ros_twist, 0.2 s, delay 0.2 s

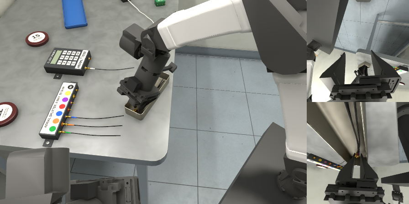R 481 -239 20, 12 49 -86, -99 9 -9, 16. L 272 23 119, -1 -54 -84, 74 56 -37, 75. Camera 201 34 559, 39 -46 -80, -76 -65 1

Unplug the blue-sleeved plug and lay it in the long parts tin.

right_twist: {linear: {x: 0.043, y: 0.023, z: 0.165}, angular: {x: 0.00, y: -0.05, z: -0.44}}
right_gripper: {position: 0.016}
left_twist: {linear: {x: 0.000, y: 0.000, z: 0.000}, angular: {x: 0.00, y: 0.00, z: 0.00}}
left_gripper: {position: 0.075}
